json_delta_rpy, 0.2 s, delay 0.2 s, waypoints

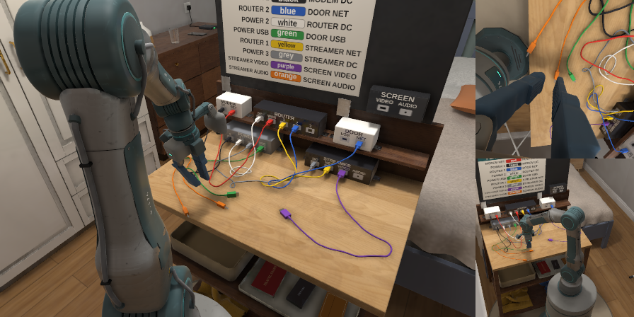R 412 125 121, 15 -13 -98, 93 -31 18, 19. Base. Camera -169 -275 645, 74 37 -56, 41 -91 -5

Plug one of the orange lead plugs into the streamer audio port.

{"arm": {"position": {"x": -0.6, "y": 3.8, "z": -3.8}, "rotation": {"roll": -0.1, "pitch": -0.4, "yaw": 17.3}, "grip": 0.26}, "base": {"forward": -0.6, "left": 0.1, "turn_left": 0.0}}
